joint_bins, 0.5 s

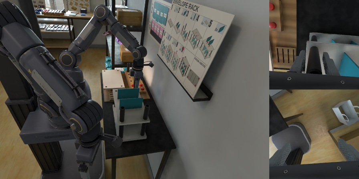R joints 39 -10 -11 121 -18 54 -22, 208 -450 241, 0 0 -100, -33 -94 0, 110. L joints -11 41 19 93 -34 62 48, 465 46 206, 0 0 -100, 1 -100 0, 40. Torso joints 517. Base. Camera 250 -751 772, 21 78 -59, 98 -19 9

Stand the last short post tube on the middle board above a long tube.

128 128 128 128 128 128 128 255 126 111 139 110 138 163 120 92 129 128 128 128
